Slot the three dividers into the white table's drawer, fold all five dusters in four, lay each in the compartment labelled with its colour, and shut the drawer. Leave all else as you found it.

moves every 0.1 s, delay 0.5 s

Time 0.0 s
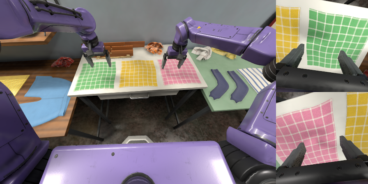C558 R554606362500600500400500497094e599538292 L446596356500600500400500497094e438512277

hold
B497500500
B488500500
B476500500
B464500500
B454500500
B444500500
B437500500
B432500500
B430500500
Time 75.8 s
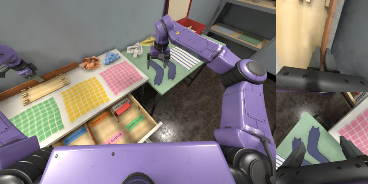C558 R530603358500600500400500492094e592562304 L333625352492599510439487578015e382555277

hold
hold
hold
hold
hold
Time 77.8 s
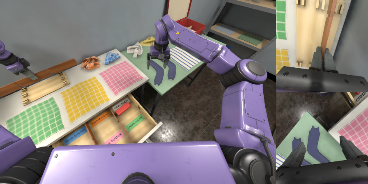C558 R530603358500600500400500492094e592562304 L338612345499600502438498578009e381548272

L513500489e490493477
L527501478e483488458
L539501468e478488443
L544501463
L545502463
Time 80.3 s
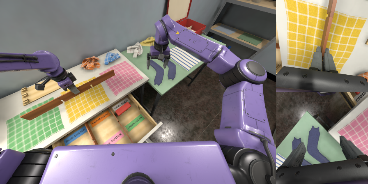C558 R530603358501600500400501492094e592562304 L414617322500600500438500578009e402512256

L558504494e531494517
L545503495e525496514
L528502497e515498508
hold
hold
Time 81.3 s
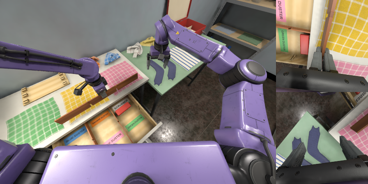C558 R530603358500600500400500492094e592562304 L450620318500600500438500578009e418508265

B488500500
B474500499
B458500494
B447501488
B439502489
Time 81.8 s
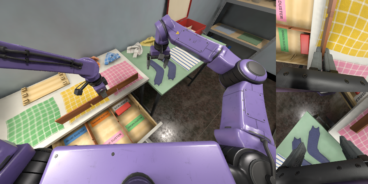C558 R530603358500600500400500492094e592562304 L451620318500600500438500578009e418508265

B437502490
B440502493
B448502494
B460502495
B476502497
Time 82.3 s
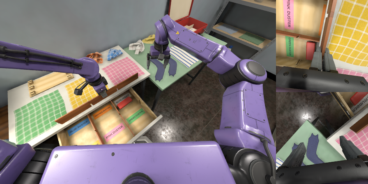C559 R530603358501600500400501492094e593562304 L451620318500600500438501578009e419508265

hold
hold
hold
hold
hold
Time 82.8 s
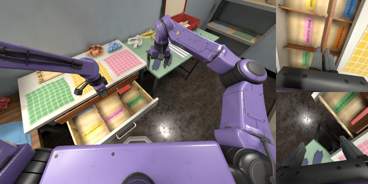C558 R530602359500600501400501492094e593562305 L451620319500600501438500578009e419508266

hold
hold
hold
L500511501 B500500500
L500521500
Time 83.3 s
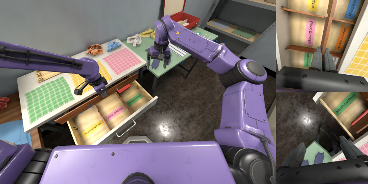C558 R530603358500600500400500492094e592562304 L451620318500600500438500578009e418508265

L499530500
L499534501
L499535501
L499533501
L499524500
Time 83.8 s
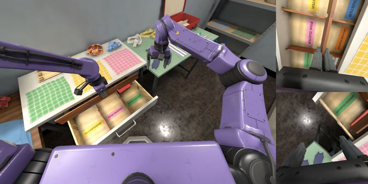C558 R530603358500600500400500492094e592562304 L451621318500600500438500578009e419509267

hold
hold
hold
hold
L500503500
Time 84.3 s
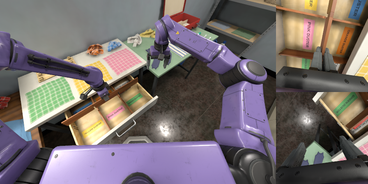C558 R530603358500600500400500492094e592562304 L450634319500600500438500578004e423513276

L501506500
L501508500
L500509500
L500509500
L500509500
L500507500
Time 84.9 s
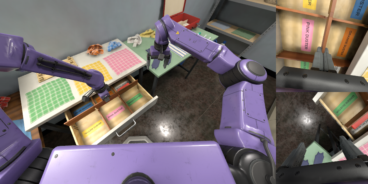C558 R530603358500600500400500492094e592562304 L450637319500600500438500578005e424514278

hold
hold
hold
hold
L501501499500499500500
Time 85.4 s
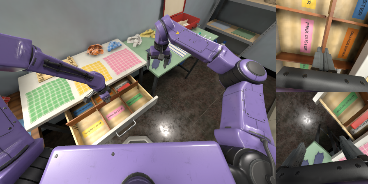C558 R530603358500600500400500492094e592562304 L450640319500600500438500578005e425515280

L501502499
L501505499
L500506499
L500507500
L500507500
L500508500
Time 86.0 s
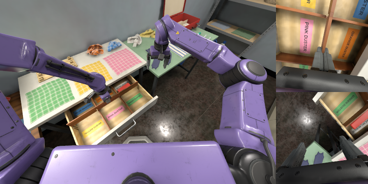C558 R530603358500600500400500492094e592562304 L451642319500600500438500578005e426516281

L500508500500498501500
L500508500
L499507500
L499505500
hold
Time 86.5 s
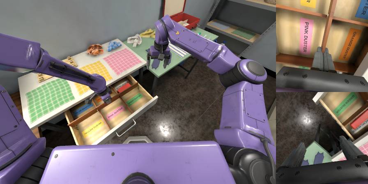C558 R530603358500600500400500492094e592562304 L451644319501600500438500578005e427517282

hold
hold
hold
L500503501
L500505501
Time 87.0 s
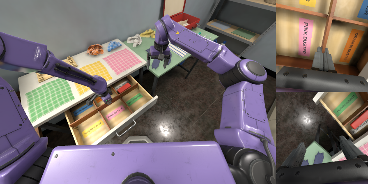C558 R530603358500600500400500492094e592562304 L451647318500600500437500578005e428519284

L499507501
L499508500
L499508500
L499508500
L499508501
L499508501
hold
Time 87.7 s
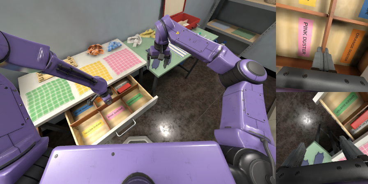C558 R530603358500600500400500492094e592562304 L451649319500600500438500578005e429520286

hold
hold
hold
L500503500
L500506500499499501500
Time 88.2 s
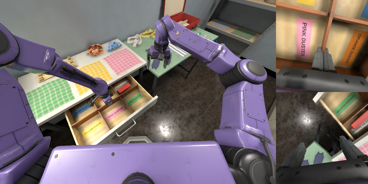C558 R530603358500600500400500492094e592562304 L451651319500600500438500578005e430521287

L500509500
L499510500
L499510500
L499510499
L499508499
hold
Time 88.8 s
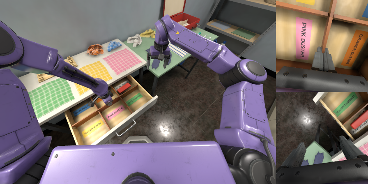C558 R530603358500600500400500492094e592562305 L451653319500600500437500578005e430522288

hold
hold
L498503500
L497501501
L494500505
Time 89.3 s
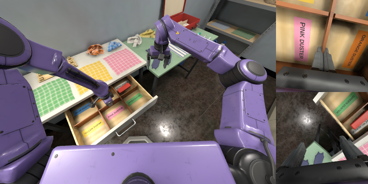C558 R530603358500600500400500492094e592562305 L451656319501600501438500578005e431524291

L491500509
L489500512
L488500514
L487500514
L488500514
L491500510
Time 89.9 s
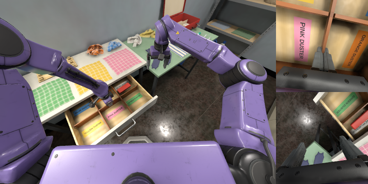C558 R530603358500600500400500492094e592562305 L450655320501600501438500578005e430524290

hold
hold
hold
hold
L498501500500500501525
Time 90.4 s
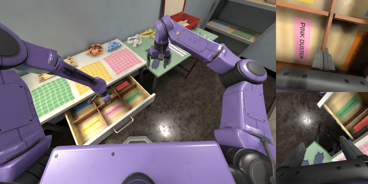C558 R530603358500600500400500492094e592562305 L446655325501600500438500578005e426526291

hold
hold
hold
hold
hold
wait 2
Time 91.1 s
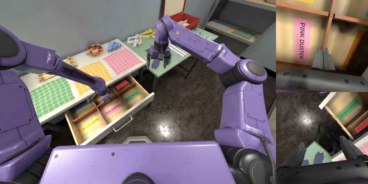C558 R530603358500600500400500492094e592562304 L445655325501600501438500578005e425526291

L501492500
L501478500e489488487
L501464500e485480478
L501455499
L500452499500500500503
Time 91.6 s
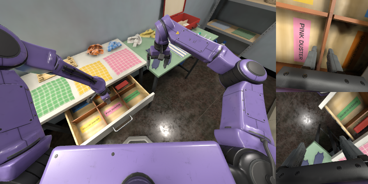C558 R530603358500600500400500492094e592562304 L445656325500600500438500578030e426526291

L500451500
L499452501499500500500
L499452501
L499452501499500500504
L499452501
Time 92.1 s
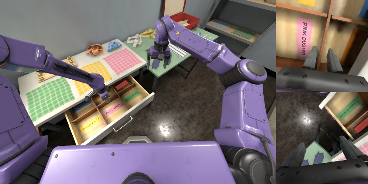C558 R530603358500600500400500492094e592562304 L445645325500600501438499578030e421520283

L498452501500501500503
L498452501
L499459501
L499473501
L500487500499500500500
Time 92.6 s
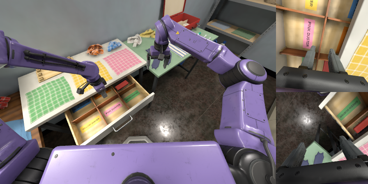C558 R530603358500600500400500492094e592562304 L445627326500600500437500578037e417512271

hold
hold
hold
L500500500
B504500500
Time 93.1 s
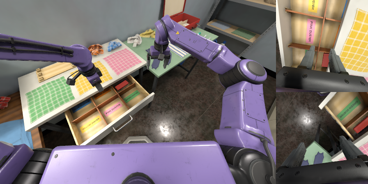C558 R530603358500600500400500492094e592562305 L444611326500600501438500579040e414509263

B517500500
B531500500
B539500499
B534500499
B521500500
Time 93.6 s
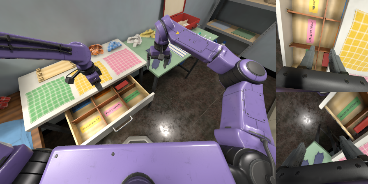C558 R530603358500600500400500492094e592562304 L444610326500600500438500579040e415509263

B512500507
B517500521
R499496495 L499497495 B530501539
R497503505 B544502554
L497506509 B554503565
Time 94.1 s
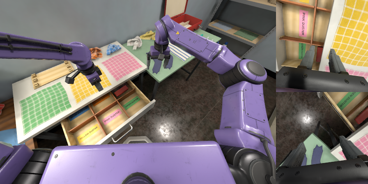C559 R530604358500600499400500493094e592562301 L444611325500600499438501578040e415509259

B560504571
L498500498 B560504572
R498497496 B555503567
R499498498 B547503557
B537502544
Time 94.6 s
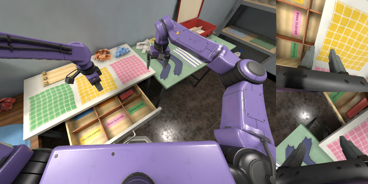C559 R529603358500600500400500493094e592562304 L444610326500600500438500578040e414509263

L501499499 B523501527
R502498497 L502498498
R503497495
hold
hold
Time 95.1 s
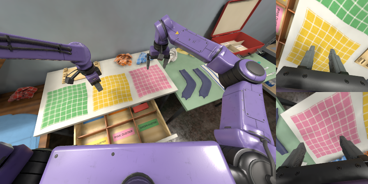C559 R529603358501600500400501492094e594562300 L444611326500600500438500579040e415509262

hold
hold
hold
hold
hold
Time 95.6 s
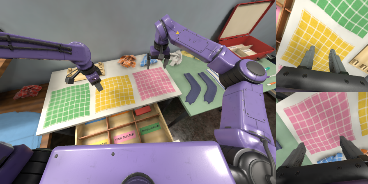C558 R530602359500600500400500492094e592562305 L444610326500600500438500579040e414509264

hold
hold
hold
hold
hold
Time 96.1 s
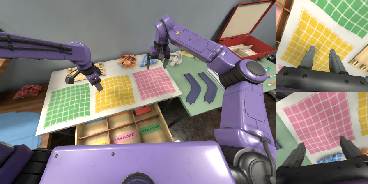C558 R530603358500600500400500492094e592562305 L444610326500600500438500579040e414509263

R500500501
R500500504502500500500
R499501508505499500500
R499501513508499500500
R498501519511498501500e502500499
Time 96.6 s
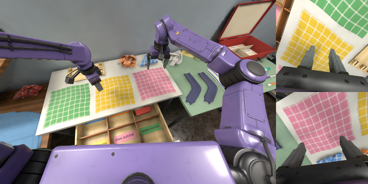C558 R530603358500600500400500492094e592562305 L444610326500600500438500579040e414509263

R497501525514498501500e503499498
R495499531518498502500e502498499
R492497536522497503500e502498499
R489493540525496504500e502498499
R485490543527494505500e502500499
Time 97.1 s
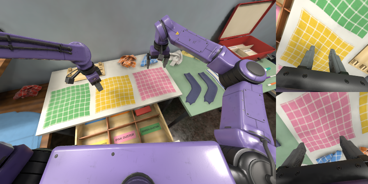C558 R529603362500600507400501491094e592562305 L444610326500600500438500579040e415509263

R481485545529493507500e504501498
R476479545531491509500e504500498
R471474543533489511500e506500497
R466468539534487513500e506500497
R460462532534484514500e506501497
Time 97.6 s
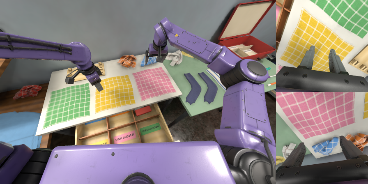C558 R526602375496594534401500487094e593561304 L444610326500600500438500579040e415509263

R455457524534481516500e506500497
R450455514533478517500e504499498
R448455505532476518500e504499498
R449460498530475517500e503498498
R455473495528474514500e501497499
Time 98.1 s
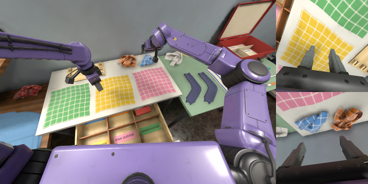C558 R516592392477571567404495473094e594561304 L444610326500600500438500579040e415509263

R462491496525473508500e496495501
R468507493523470500500e492491502
R473519486520466491500e488486503
R477525476517463484500e488481501
R484533467513461477500e488479500
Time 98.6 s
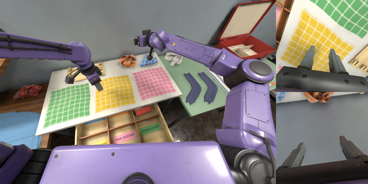C558 R497577395444531577418494443094e595560303 L444610326500600500438500579040e415509263

R496541462508462472500e488477499
R511548462504464467500e488476498
R528554465500468462500e489476497
R544556470497472458500e489478497
R559555477495477456500e489479496
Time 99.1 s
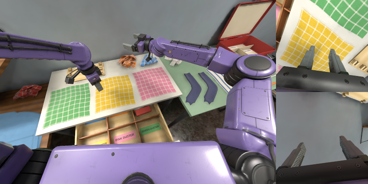C558 R487580391419519556446515417094e592557303 L444610326500600500438500579040e415509263

R571550483494482455500e489480496
R580541489494487455500e490481496
R585531494494492456500e491482495
R585521497495495458500e491483496
R582512499495498461500e491485496
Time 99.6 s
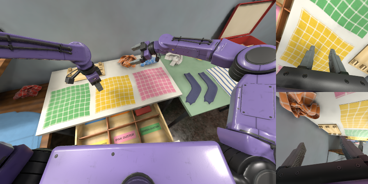C558 R495602377422560516503530405094e587547303 L444610326500600500438500579040e415509263

R575505500496500465500e492487496
R566499501497501470500e493489497
R555495502498501475500e494491497
R544494502499501480500e496493497
R530495501499501486500
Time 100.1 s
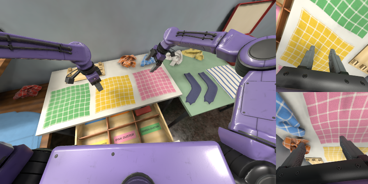C558 R527614374464593503528514405094e585540301 L444610326500600500438500579040e414509263

R518497500
hold
hold
R500500500500500499500
R500500500
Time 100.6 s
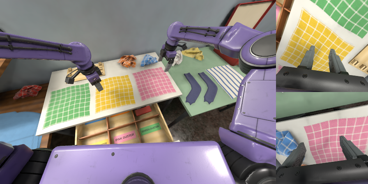C558 R548613374496600500529501404094e583537300 L444610326500600500438500579040e414509263

hold
R500500500500500500492
R499501502 L509502507500502500500
R498504504 L523505519500505500500
R498507507500500500493 L537509530500508500500
